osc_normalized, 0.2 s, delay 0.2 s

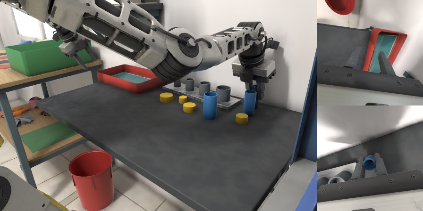R 553 -548 47, 34 -16 -93, -42 -91 0, 24. L 549 111 105, 44 -15 -88, 83 -29 47, 45. Base. Camera -212 -583 335, 82 41 -41, 43 -90 -4

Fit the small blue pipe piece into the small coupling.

[0.000, 0.001, 0.144, 0.000, 0.000, 0.000, 0.71, 0.000, 0.000, 0.000, 0.000, 0.000, 0.000, 0.18, 0.000, 0.000, 0.000]
